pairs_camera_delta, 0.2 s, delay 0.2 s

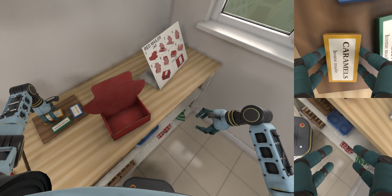R 256 114 612, -47 26 84, 10 -93 34, 36, tips 19 -26 131, 19 26 131, -19 27 131, -19 -27 131. L -543 104 746, 0 59 81, 55 68 -49, 51, tips 19 32 130, 19 -35 131, -19 -34 131, -19 33 131. Base. Head 6 54. Camera 690, 0 -59 -81

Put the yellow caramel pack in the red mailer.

R: position x=+0 y=+0 z=+0 grip=+1 thumb thumb_x=+0 thumb_y=+0 thumb_z=+0 index index_x=+0 index_y=+0 index_z=+0 middle middle_x=+0 middle_y=+0 middle_z=+0 ring ring_x=+0 ring_y=+0 ring_z=+0 | L: position x=+1 y=-14 z=-19 rotation rx=-0.1 ry=+0.0 rz=+0.0 grip=-15 thumb thumb_x=+0 thumb_y=-14 thumb_z=-3 index index_x=+0 index_y=+25 index_z=-6 middle middle_x=+0 middle_y=+24 middle_z=-6 ring ring_x=+0 ring_y=-23 ring_z=-6 | base forward=+0 left=+0 turn_left=+0.0
